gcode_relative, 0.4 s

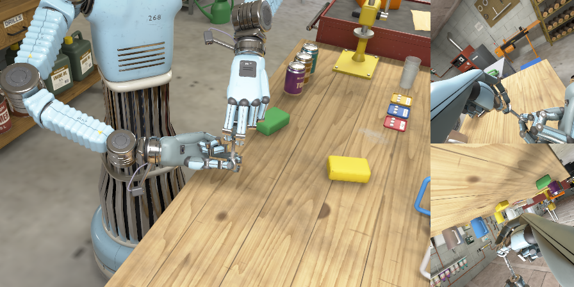R 657 16 173, 89 35 30, -24 91 -34, 0, tips 16 84 125, 25 100 128, 6 96 125, -10 65 58, -21 63 51. L 665 17 266, -3 1 -100, -87 50 4, 5, tips 16 -78 126, 26 -98 128, 6 -100 127, -9 -64 58, -22 -63 51. Camera 1307 -370 806, -70 37 -61, 44 90 4

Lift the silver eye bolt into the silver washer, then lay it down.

T1 G91 G1 X-0.3 Y-0.5 Z-0.5
T2 G91 G1 X0.2 Y-0.2 Z-4.2 A0.0 B0.0 C0.0 S0.0
